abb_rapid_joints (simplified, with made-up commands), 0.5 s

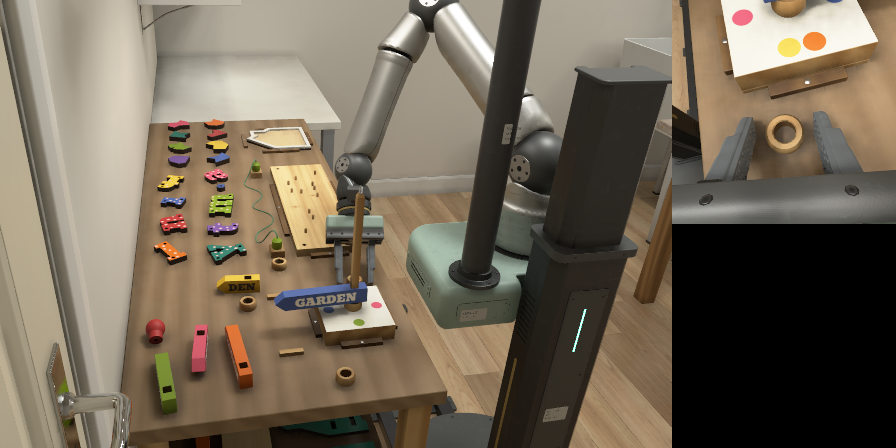R joints -21 49 44 134 21 27 48, 58 331 16, -70 11 -71, 17 99 -1, 47. Torso joints 477. Base. Camera -915 607 679, 86 -21 -48, -21 -98 4
MoveAbsJ [-20.6,49.3,44.0,134.0,20.5,27.2,48.4], v10, fine, tool0;
g_MoveTo 47.4;
Set_torso [477.2];
Set_base [0.0,0.0,0.0];

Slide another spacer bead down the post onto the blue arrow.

MoveAbsJ [-20.7,49.3,44.0,133.9,20.5,27.2,48.5], v10, fine, tool0;
g_MoveTo 0.2;
